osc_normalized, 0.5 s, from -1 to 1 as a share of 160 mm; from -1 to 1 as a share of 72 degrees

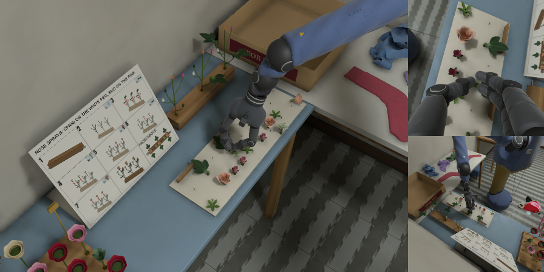R 348 -826 67, 36 7 -93, 65 -73 20, 1, tips 0 -13 176, 15 8 177, -15 13 178. Base. Camera 730 -60 1183, -22 -58 -78, -94 35 0

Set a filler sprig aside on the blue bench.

[0.000, 0.001, 0.034, 0.000, 0.000, 0.000, 1.00, 0.000, 0.008, -0.001, 0.000, -0.009, -0.001, 0.000, -0.009, -0.001, 0.000, 0.000, 0.000]
